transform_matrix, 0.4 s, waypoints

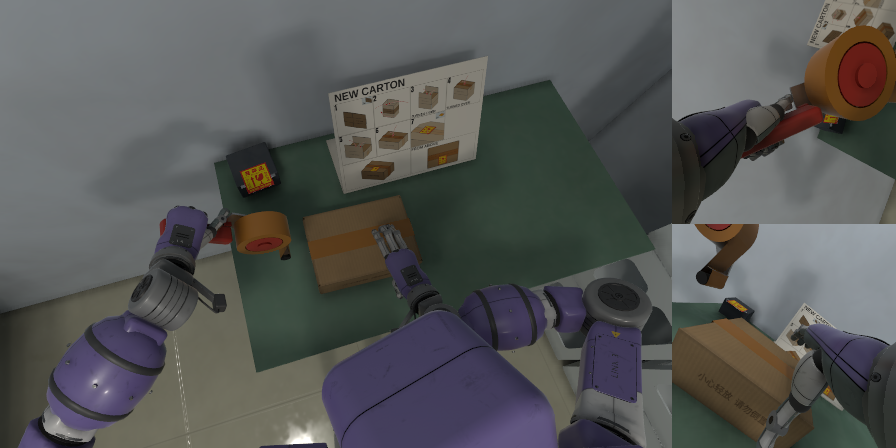R 449 -12 141, 40 12 -91, 86 30 42, 96, tips 15 -34 110, 21 127 110, 4 127 111, -12 128 107. L 487 391 313, 33 39 -86, -93 27 -23, 0, tips 64 -96 79, 22 -38 76, 4 -39 70, -12 -41 65. Base. Camera 234 121 987, 35 -2 -94, -5 -100 0
right matrix: -0.325 0.856 0.401 0.449 0.946 0.302 0.121 -0.012 -0.017 0.419 -0.908 0.141; gripper: 0.096; thumb: 0.015 -0.034 0.110; index: 0.021 0.127 0.110; middle: 0.004 0.127 0.111; ring: -0.012 0.128 0.107
left matrix: -0.143 -0.933 0.329 0.487 -0.882 0.271 0.386 0.391 -0.449 -0.235 -0.862 0.313; gripper: 0.000; thumb: 0.064 -0.096 0.079; index: 0.022 -0.038 0.076; middle: 0.004 -0.039 0.070; ring: -0.012 -0.041 0.065
base: 0.000 0.000 0.000

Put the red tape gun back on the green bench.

right matrix: -0.434 0.720 0.541 0.454 0.776 0.604 -0.181 -0.011 -0.457 0.341 -0.821 0.227; thumb: 0.015 -0.028 0.114; index: 0.021 0.122 0.114; middle: 0.004 0.122 0.115; ring: -0.012 0.123 0.111
left matrix: -0.294 -0.880 0.374 0.566 -0.831 0.429 0.354 0.324 -0.472 -0.206 -0.857 0.337; thumb: 0.065 -0.095 0.080; index: 0.022 -0.039 0.070; middle: 0.005 -0.042 0.064; ring: -0.012 -0.042 0.060
base: 0.000 0.000 -0.001
